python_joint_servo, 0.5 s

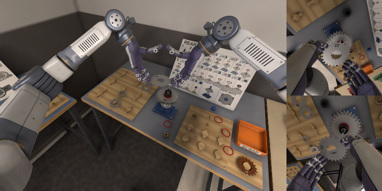R joints 84 25 -68 75 108 -80 129, 604 28 295, -15 96 -24, 9 -23 -97, 96, tips 15 -36 107, 21 129 107, 4 130 108, -12 131 104, -30 124 84. L joints 76 34 -56 78 104 -89 124, 605 71 294, -12 -96 -24, -8 -23 97, 96, tips 15 36 107, 21 -129 108, 4 -131 108, -13 -131 105, -31 -125 84. Torso joints 709. Base. Head 13 45. Camera 129 18 596, 68 16 -71, 23 -97 0
right.servo_j([1.462, 0.429, -1.193, 1.303, 1.880, -1.395, 2.244])
right.gripper.move(0.096)
right.move_thumb(0.015, -0.036, 0.107)
right.move_index(0.021, 0.129, 0.107)
right.move_middle(0.004, 0.130, 0.108)
right.move_ring(-0.012, 0.131, 0.104)
right.move_little(-0.030, 0.124, 0.084)
left.servo_j([1.334, 0.590, -0.979, 1.357, 1.820, -1.556, 2.167])
left.gripper.move(0.096)
left.move_thumb(0.015, 0.036, 0.107)
left.move_index(0.021, -0.129, 0.108)
left.move_middle(0.004, -0.131, 0.108)
left.move_ring(-0.013, -0.131, 0.105)
left.move_little(-0.031, -0.125, 0.084)
torso.move(0.709)
base.move(0.000, 0.000, 0.000)
head.move(0.229, 0.792)

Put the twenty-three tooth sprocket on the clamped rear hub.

right.servo_j([1.397, 0.515, -1.191, 1.307, 1.897, -1.373, 2.129])
right.move_index(0.020, 0.127, 0.108)
right.move_middle(0.006, 0.124, 0.112)
right.move_little(-0.030, 0.125, 0.083)
left.servo_j([1.283, 0.499, -1.002, 1.334, 1.761, -1.454, 2.169])
left.move_thumb(0.014, 0.036, 0.106)
left.move_index(0.021, -0.128, 0.108)
left.move_middle(0.006, -0.123, 0.113)
left.move_ring(-0.012, -0.131, 0.104)
left.move_little(-0.031, -0.125, 0.083)
torso.move(0.710)
